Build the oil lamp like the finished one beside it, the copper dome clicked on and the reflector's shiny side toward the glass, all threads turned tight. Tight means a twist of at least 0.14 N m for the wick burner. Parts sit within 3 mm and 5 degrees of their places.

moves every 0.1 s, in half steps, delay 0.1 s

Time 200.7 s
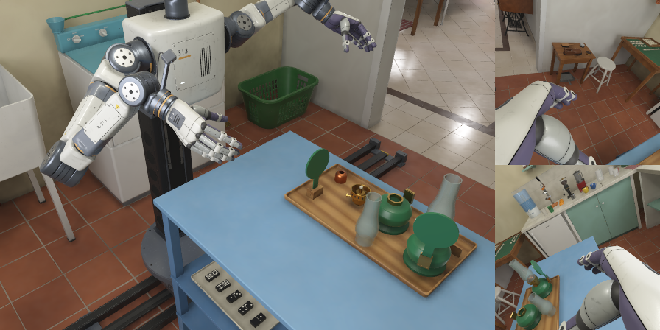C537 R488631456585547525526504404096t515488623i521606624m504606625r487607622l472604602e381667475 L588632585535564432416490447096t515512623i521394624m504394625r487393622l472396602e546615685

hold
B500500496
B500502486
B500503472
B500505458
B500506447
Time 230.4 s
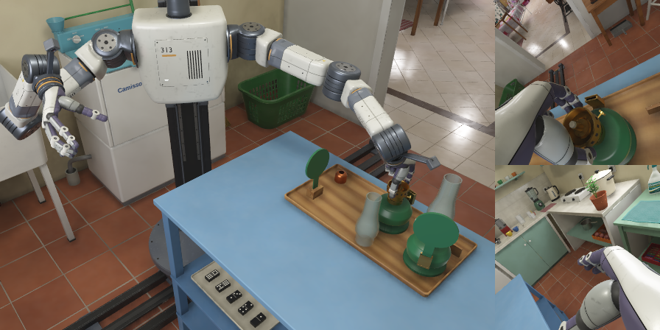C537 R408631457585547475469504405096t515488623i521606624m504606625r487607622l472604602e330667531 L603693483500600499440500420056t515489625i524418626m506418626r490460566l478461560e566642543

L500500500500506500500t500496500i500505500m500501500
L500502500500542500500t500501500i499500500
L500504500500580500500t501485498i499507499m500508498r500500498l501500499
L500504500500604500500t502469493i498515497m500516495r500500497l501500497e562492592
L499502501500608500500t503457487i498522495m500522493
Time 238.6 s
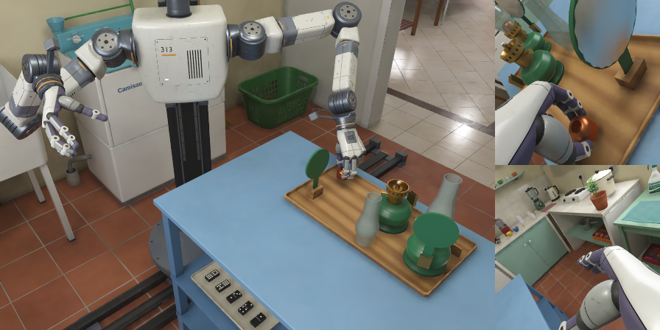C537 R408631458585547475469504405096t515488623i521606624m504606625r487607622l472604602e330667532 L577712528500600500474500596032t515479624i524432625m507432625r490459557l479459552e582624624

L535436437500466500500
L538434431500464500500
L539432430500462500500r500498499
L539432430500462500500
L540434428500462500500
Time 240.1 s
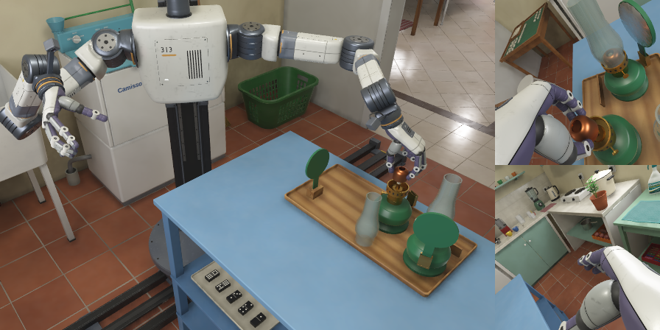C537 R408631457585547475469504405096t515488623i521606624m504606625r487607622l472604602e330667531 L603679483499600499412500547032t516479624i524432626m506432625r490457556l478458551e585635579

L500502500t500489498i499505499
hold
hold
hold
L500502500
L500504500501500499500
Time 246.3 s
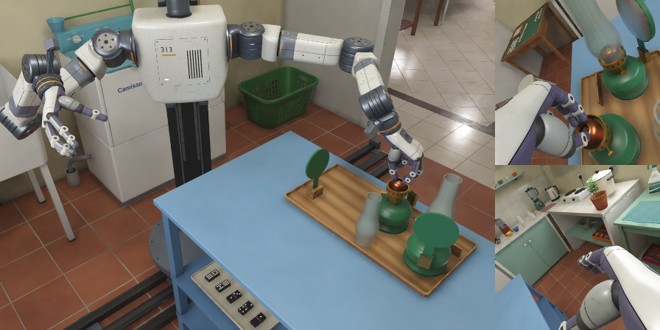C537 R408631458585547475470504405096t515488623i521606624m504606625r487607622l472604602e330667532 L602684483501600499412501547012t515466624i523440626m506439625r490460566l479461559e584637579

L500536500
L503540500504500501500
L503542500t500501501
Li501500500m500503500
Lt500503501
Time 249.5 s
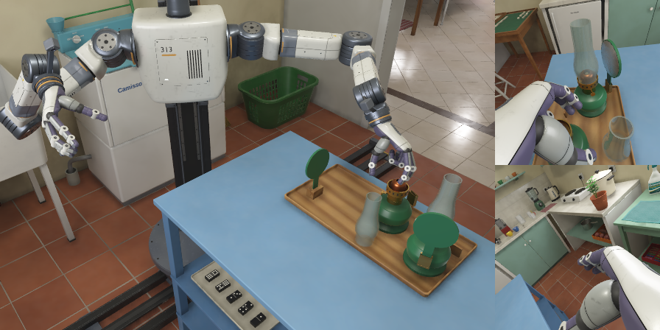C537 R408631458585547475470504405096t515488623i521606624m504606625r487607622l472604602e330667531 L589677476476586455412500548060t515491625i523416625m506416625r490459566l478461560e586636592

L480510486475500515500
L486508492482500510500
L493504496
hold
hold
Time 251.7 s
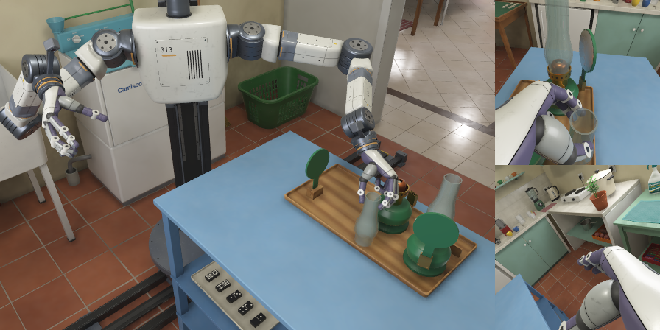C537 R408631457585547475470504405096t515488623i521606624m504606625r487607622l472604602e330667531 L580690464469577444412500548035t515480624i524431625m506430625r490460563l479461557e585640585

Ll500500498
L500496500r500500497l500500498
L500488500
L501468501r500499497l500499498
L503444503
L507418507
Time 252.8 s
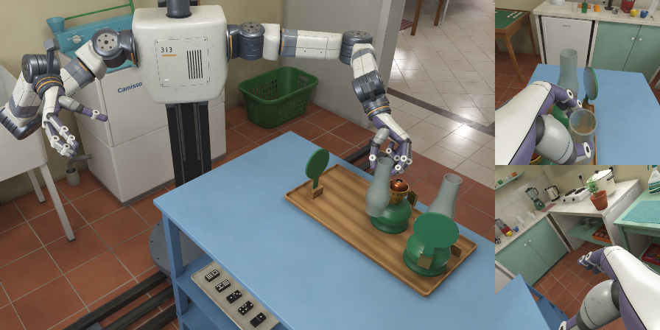C537 R408631457585547475470504405096t515488623i521606624m504606625r487607622l472604602e330667531 L585662469469577443412500548035t515480624i524431625m506430625r490458556l478459551e586635590

L564430555
L570456560
L565478553
L549494541
L529504525
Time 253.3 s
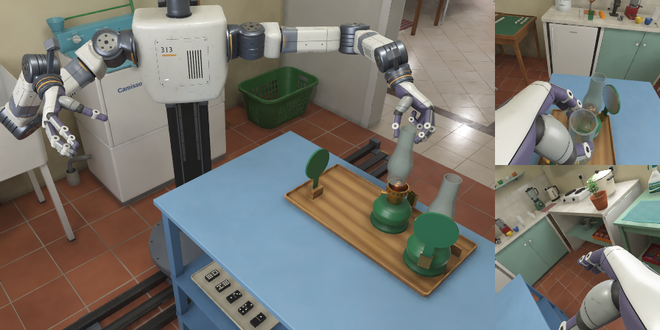C537 R408631458585547475470504405096t515488623i521606624m504606625r487607622l472604602e330667531 L602649483469577443412500548035t515480624i524431625m506430625r490458556l478459551e586631603

L513508510t503485497r500499500l500500499
hold
L499502499
hold
hold
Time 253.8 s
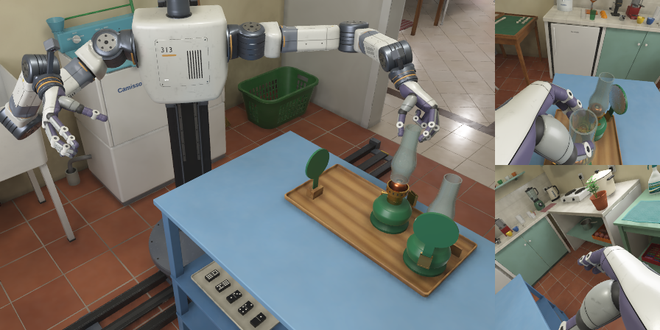C537 R408631457585547475469504405096t515488623i521606624m504606625r487607622l472604602e330667531 L603650484469577443412500548035t516480624i524431625m506430625r490457556l478459551e586631604

hold
L499500501
L500502503
L503506503
L503510503
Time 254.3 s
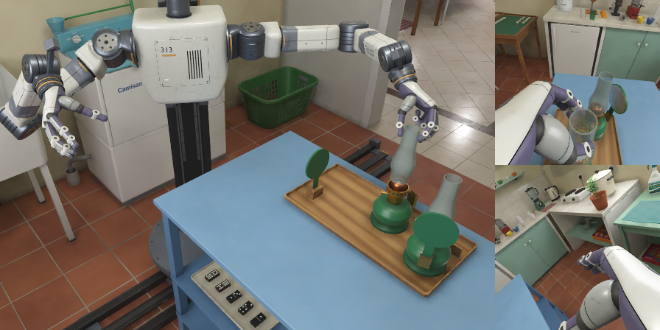C537 R408631457585547475470504405096t515488623i521606624m504606625r487607622l472604602e330667531 L603651484469577444412500548035t516480624i524431625m506431625r490457556l478459551e586631604

L503516503
L501520501
L501524501
L500524500t500485497
L500522500
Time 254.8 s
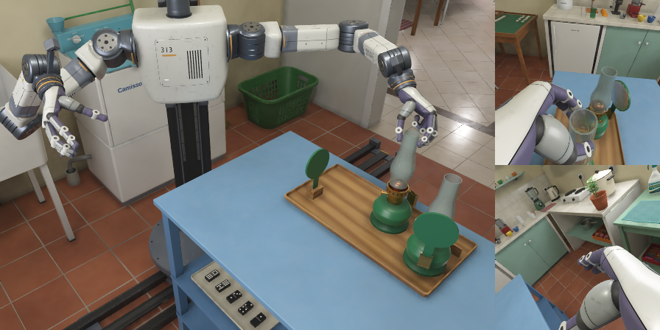C537 R408631457585547475470504405096t515488623i521606624m504606625r487607622l472604602e330667531 L604656484469577444412500548035t516480624i524431625m506430625r490457556l478459551e586631606

L499522499501500499500
L497518497
L494516497503500497500
L496510499
L499508499
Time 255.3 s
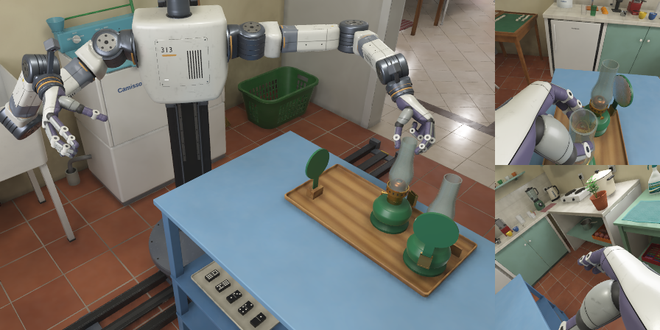C537 R408631457585547475469504405096t515488623i521606624m504606625r487607622l472604602e330667531 L603660484470578445412501548035t515480624i524431625m506430625r490457556l478459551e586631605

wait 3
Lt501492499i499504499m500503499
Lt499500500i500501500m500501500
L500500500t500502500i500498500m500498500
Lt500504500i500496500m500496500
Lt500507500i500490500m500490500r500501502l500501501
Lt500506500i500490500m500491500r500501504l501502505
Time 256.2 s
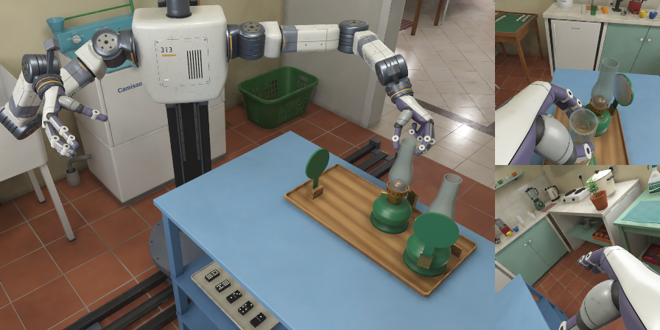C537 R408631457585547475470504405096t515488623i521606624m504606625r487607622l472604602e330667531 L603661484470578445412500548041t515483624i524428625m506427625r490457556l478459551e586631605

Lt500502500i500494500l501501504
Lm500498500r500501506l501502504
Lr500501505l500501504
L500498503r500501505
L502494504r500500502l500499503
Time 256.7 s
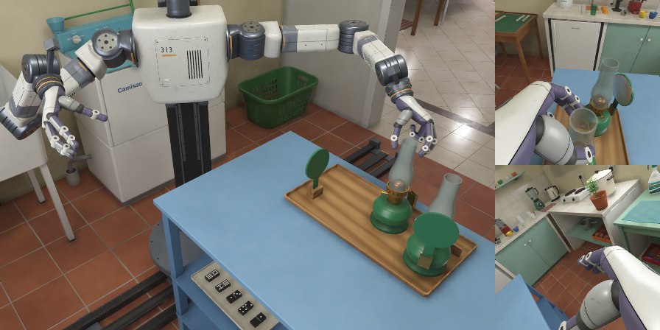C537 R408631457585547475469504405096t515488623i521606624m504606625r487607622l472604602e330667531 L603661484470578445412500548052t515487624i524420625m506419625r490459563l478461556e586631605

L503490506r500500502l501500502
L506482511l501500501
L509474520
L506460528500502500500
L495452537500506500500
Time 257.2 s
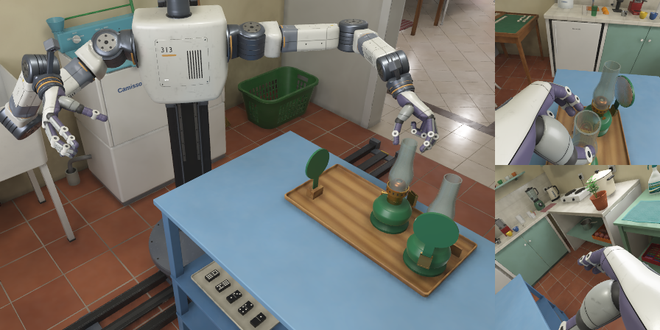C537 R408631457585547475470504405096t515488623i521606624m504606625r487607622l472604602e330667531 L605657487470578445412500548052t515487624i524420625m506419625r490459566l479461559e586630608

L477452547499510499500
L455462559499514499500e489490561
L438482568499518499500e482494574
L429504576499518501500
L429528576499520501500
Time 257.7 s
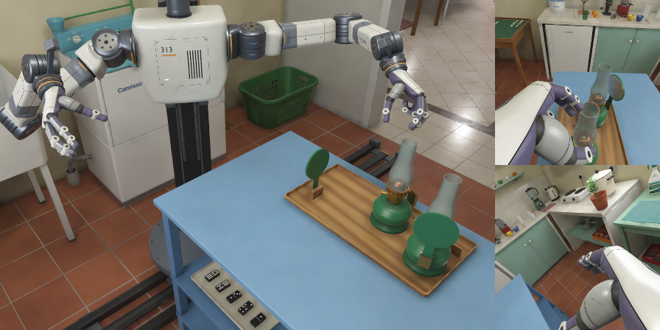C537 R408631457585547475470504405096t515488623i521606624m504606625r487607622l472604602e330667532 L597648499466578447417502555052t515487624i524420625m506419625r490459566l479461559e583628620

L430542574499520501500
L430552571500520500500
L430558566500518500500e463494572
L431562561499518501500e464500559
L435562554499518501500
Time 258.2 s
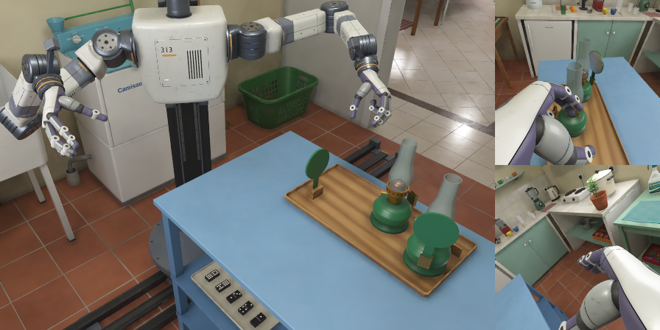C537 R408631457585547475470504405096t515488623i521606624m504606625r487607622l472604602e330667531 L579658517458577452426502568052t515487624i524420625m506419625r490459566l479461559e574625640

L443556543499516501500
L457542528500512500500
L475526515500508500500
hold
hold
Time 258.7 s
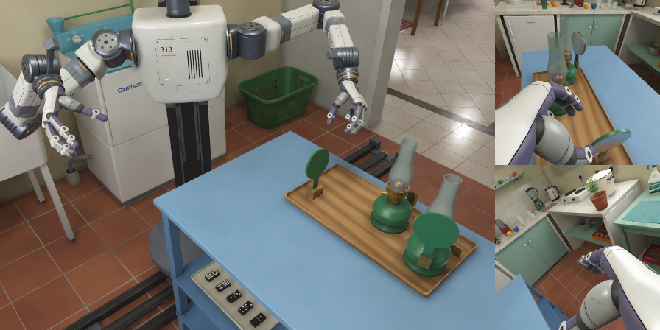C537 R408631457585547475470504405096t515488623i521606624m504606625r487607622l472604602e330667532 L566670526453577456435503576052t515487624i524420625m506419625r490459566l479461559e568625648

hold
hold
hold
L494508495t500495500i500505500m500505500
L488516489
L481524485t500495500i500505500
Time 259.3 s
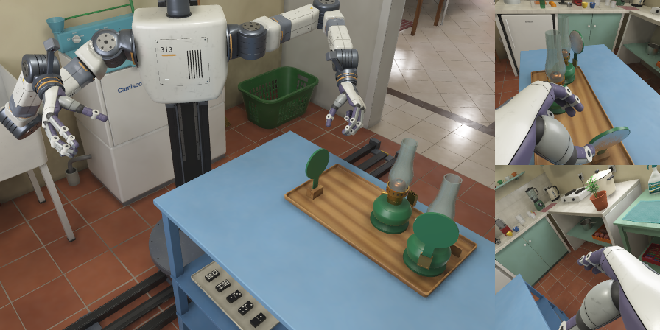C537 R408631457585547475469504405096t515488623i521606624m504606625r487607622l472604602e330667531 L565671526452576457435503576048t515485624i524422625m506422625r490459566l479461559e569625648

L480526481t500496500i500505500m500504500
L477530481t500496500i500505500m500504500
L477530481t500496500i500505500m500504500
L477530481t500496500i500505500m500504500
L480530481t500496500i500505500m500504500
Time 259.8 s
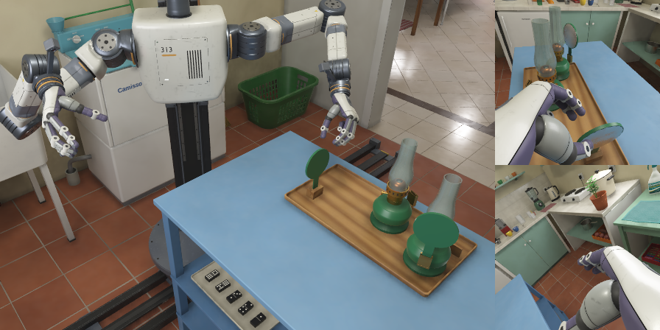C537 R408631457585547475469504405096t515488623i521606624m504606625r487607622l472604602e330667531 L559679521452576457435503576033t515478624i524431625m506429625r490459566l479461559e573627642

L481528482t500496500i500505500m500504500
L484526485t500495500i500505500m500504500
L485524486t500495500i500505500m500504500
L487522488t500495500i500505500m500504500
L488518489t500495500i500505500m500504500
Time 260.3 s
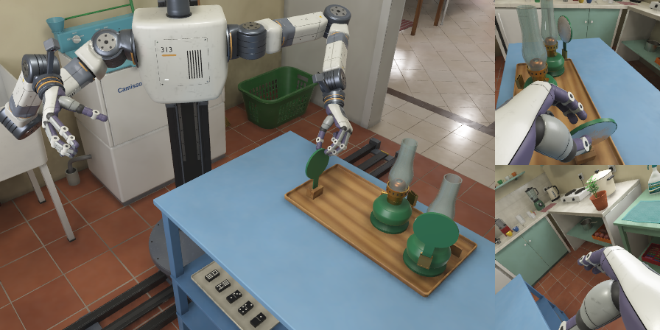C537 R408631457585547475469504405096t515488623i521606624m504606625r487607622l472604602e330667531 L555685517452576457435503576021t515472625i524438625m506434625r490459566l479461559e576630637

L491514492t500495500i500505500m500504500
L493510496t500495500i500505500m500504500
L496506499t500495500i500505500m500504500
Lt500495500i499506500m500504500
Lt500495500i499505500m500504500
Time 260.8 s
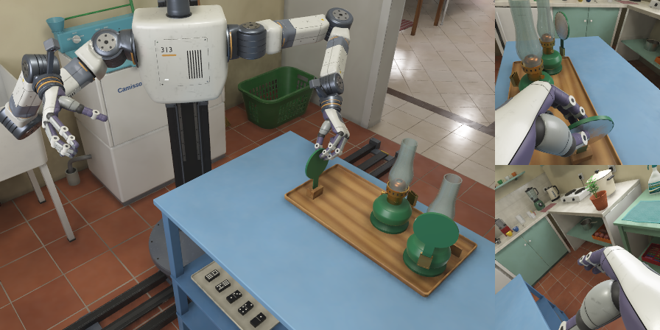C537 R408631457585547475470504405096t515488623i521606624m504606625r487607622l472604602e330667531 L554687516452576457435503576006t515464625i524445626m506441625r490459566l479461559e578632634

Lt500500499i499501499m500505500
Lm500505500
Lt500500499m500505500
Lt500498500i500501500m500499500
Lt502477492i498511496m499508495r500500498l500499499
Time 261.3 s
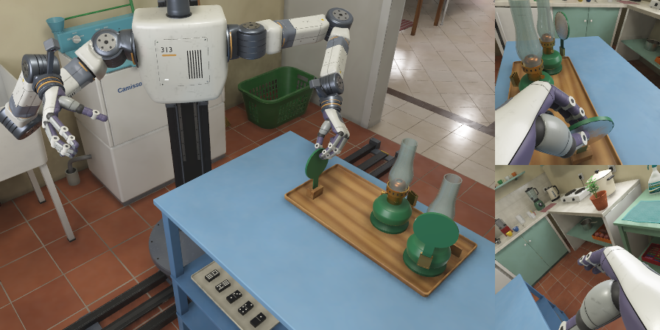C537 R408631457585547475469504405096t515488623i521606624m504606625r487607622l472604602e330667531 L554687516452576457435503576004t515466624i523446625m506446626r490459566l479461559e578632634

L500496500t505459478i495520490m498517489r500500497l500500497
L500488500t508451465i493527484m498524483l501500497
L500476500t508452467i493526485r500500497l501499497
L500462500t508453467i492526485m497524484r500500497
L502452504500498500500i492527485l500500498e492496514
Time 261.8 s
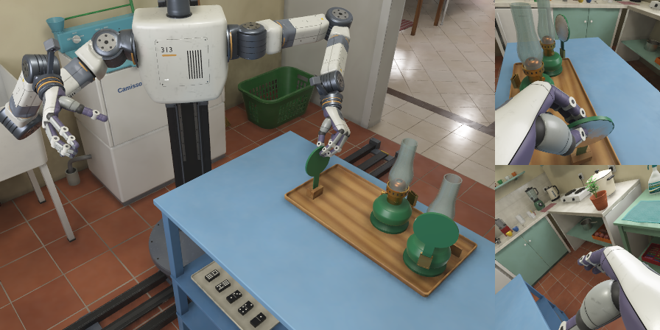C537 R408631457585547475469504405096t515488623i521606624m504606625r487607622l472604602e330667531 L554684516452576456435503576000t515461623i524447625m506446624r490459562l479460556e577631635

L506448511501494501500i493527484r500500497l500500498e489500523
L519452523500488500500
L535458536500478500500t509453467r500499497l500499498
L552466547500470500500
L564468549500464500500
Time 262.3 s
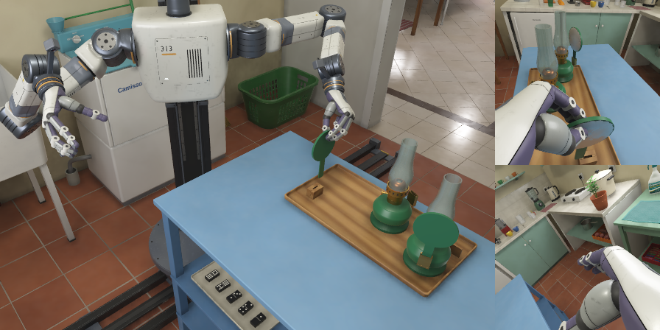C537 R408631457585547475470504405096t515488623i521606624m504606625r487607622l472604602e330666532 L560672522459577451425502566000t515461623i524447625m506446625r490459558l479459553e571631645

L575470543500462500500r500499498l500499498
L582472530499460499500
L587474516499460499500
L586476502500460500500e510514490
L586480488500460500500e524514465
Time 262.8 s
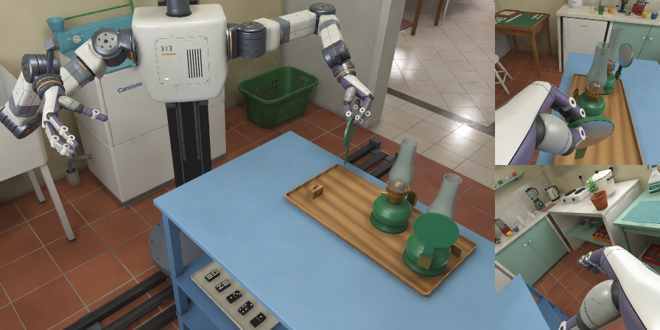C537 R408631458585547475470504405096t515488623i521606624m504606625r487607622l472604602e330666532 L579666529476576440409503541000t515461623i524447625m506446625r490458556l478459551e566631651

L586480473499460499500e535508451
L581484461499460499500i493528484r499499499e543502434
L578486452500460500500e547500421
L572490444500460500500e548498408
L566494436500460497500e546494398
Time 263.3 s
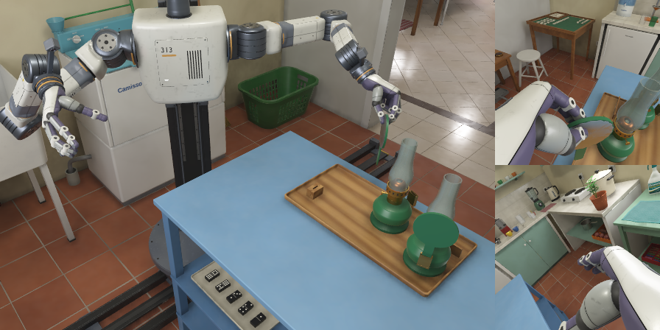C537 R408631457585547475469504405096t515488623i521606624m504606625r487607622l472604602e330667531 L602661519499576435400503504000t515461623i523447625m506446624r490457556l478458551e578633634

L559498429500460497500
L551500422499460499500
L539502418500460500500
L527506416501462499500
L518508426501468499500
